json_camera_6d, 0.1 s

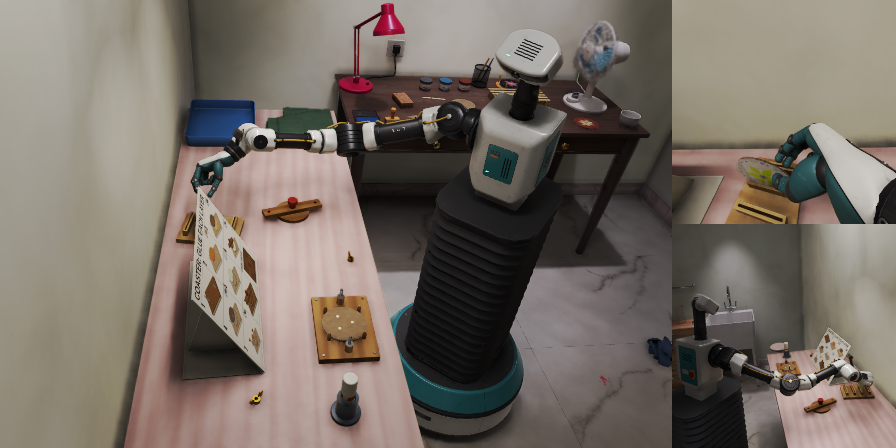R -392 -95 1661, -13 98 -14, -99 -13 0, 13, tips 15 33 124, 23 61 125, 6 61 125, -10 40 66, -22 39 59. Base. Camera 1079, 8 -79 -61
{"arm": {"position": [-0.392, -0.095, 1.661], "rotation": [0.019, -0.138, -0.990, -0.992, -0.127, -0.002], "gripper": 0.013, "thumb": [0.015, 0.033, 0.124], "index": [0.023, 0.061, 0.125], "middle": [0.006, 0.061, 0.125], "ring": [-0.010, 0.040, 0.066], "little": [-0.022, 0.039, 0.059]}, "base": [0.000, 0.000, 0.000]}

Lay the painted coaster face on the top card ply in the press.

{"arm": {"position": [-0.393, -0.087, 1.659], "rotation": [0.020, -0.139, -0.990, -0.992, -0.128, -0.002], "gripper": 0.004, "thumb": [0.015, 0.038, 0.124], "index": [0.023, 0.057, 0.125], "middle": [0.006, 0.056, 0.125], "ring": [-0.010, 0.040, 0.066], "little": [-0.022, 0.039, 0.060]}, "base": [0.000, 0.000, 0.000]}
